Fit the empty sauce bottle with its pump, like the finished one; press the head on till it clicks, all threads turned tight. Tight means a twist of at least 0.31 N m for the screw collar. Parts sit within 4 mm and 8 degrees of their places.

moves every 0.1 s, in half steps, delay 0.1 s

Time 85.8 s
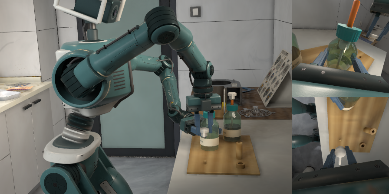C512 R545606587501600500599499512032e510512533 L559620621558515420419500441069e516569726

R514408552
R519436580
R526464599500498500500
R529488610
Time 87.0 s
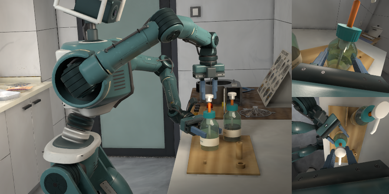C512 R555589626500600500599500513032e515515565 L560620621558515420419500441069e516569726

R499500498
hold
R500502500
R502506499
R502512499
R500514500
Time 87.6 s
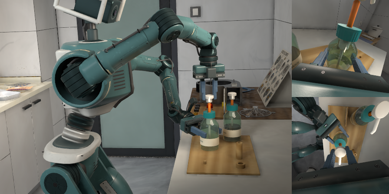C512 R555590626500600500599500513032e515515565 L560620621558515420419500441069e517569726

R500518500
R500520500
R500524500
R500528500
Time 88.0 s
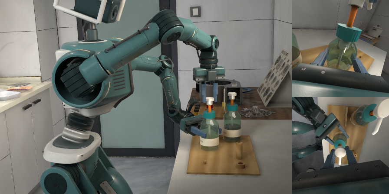C512 R556592626500600500599500513032e516516565 L559620621558515420419500441069e517569726

R500532500
R500532500
hold
hold
